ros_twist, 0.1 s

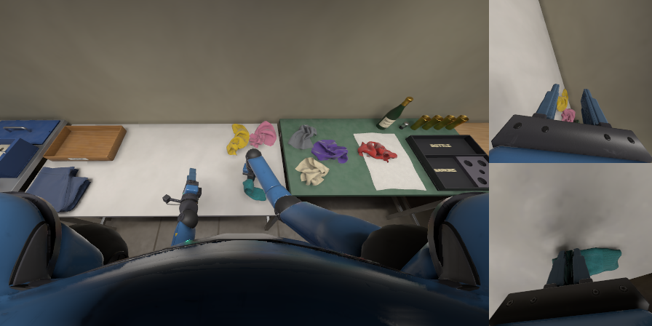R 498 -39 58, -10 2 -99, -24 -97 0, 15. L 432 250 259, 96 16 -22, 27 -43 86, 43. Base. Head 0 60. Camera 97 0 950, 50 0 -87, 0 -100 0

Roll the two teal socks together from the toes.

right_twist: {linear: {x: 0.006, y: 0.063, z: -0.051}, angular: {x: 0.00, y: 0.00, z: 0.00}}
right_gripper: {position: 0.010}
left_twist: {linear: {x: 0.016, y: 0.012, z: -0.003}, angular: {x: -0.72, y: -0.08, z: 0.19}}
left_gripper: {position: 0.043}
cmd_vel: {linear: {x: 0.000, y: 0.000}, angular: {z: 0.00}}
head: {pan: 0.00, tilt: 0.00}
